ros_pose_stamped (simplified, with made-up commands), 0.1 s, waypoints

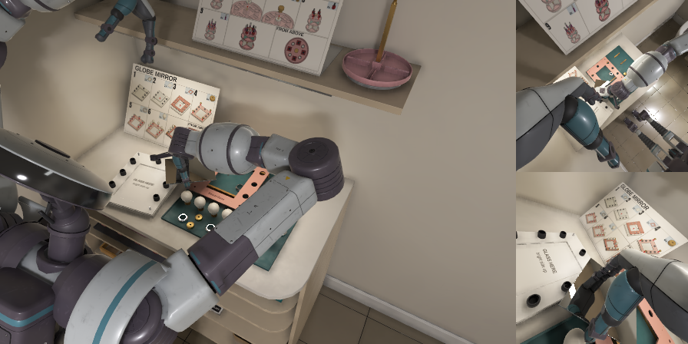R 662 105 89, 3 -2 -100, 78 63 1, 119, tips 21 -17 150, 30 133 152, 6 131 154. L 575 154 587, -68 0 -74, -71 27 65, 119, tips 21 14 152, 30 -130 154, 6 -130 154. Base. Camera -89 -512 1017, 65 28 -70, 42 -91 3
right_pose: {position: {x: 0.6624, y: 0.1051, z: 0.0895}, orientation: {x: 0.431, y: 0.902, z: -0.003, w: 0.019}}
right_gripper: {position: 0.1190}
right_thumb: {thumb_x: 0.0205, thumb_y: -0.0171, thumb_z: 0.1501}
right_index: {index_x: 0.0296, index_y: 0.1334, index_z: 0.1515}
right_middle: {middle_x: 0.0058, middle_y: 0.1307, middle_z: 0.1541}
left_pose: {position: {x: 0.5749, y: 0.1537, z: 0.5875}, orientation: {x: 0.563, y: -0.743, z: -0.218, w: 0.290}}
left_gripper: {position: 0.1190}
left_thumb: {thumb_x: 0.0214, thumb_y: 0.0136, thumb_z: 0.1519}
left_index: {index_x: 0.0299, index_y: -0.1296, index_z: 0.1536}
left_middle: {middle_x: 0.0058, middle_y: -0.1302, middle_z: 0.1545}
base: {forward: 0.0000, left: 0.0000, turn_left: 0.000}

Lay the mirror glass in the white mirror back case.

right_pose: {position: {x: 0.6559, y: 0.1215, z: 0.0894}, orientation: {x: 0.389, y: 0.921, z: -0.001, w: 0.018}}
right_gripper: {position: 0.1140}
right_thumb: {thumb_x: 0.0205, thumb_y: -0.0024, thumb_z: 0.1532}
right_index: {index_x: 0.0299, index_y: 0.1217, index_z: 0.1554}
right_middle: {middle_x: 0.0058, middle_y: 0.1268, middle_z: 0.1546}
left_pose: {position: {x: 0.5749, y: 0.1528, z: 0.5877}, orientation: {x: 0.568, y: -0.739, z: -0.214, w: 0.292}}
base: {forward: 0.0000, left: 0.0005, turn_left: 0.000}
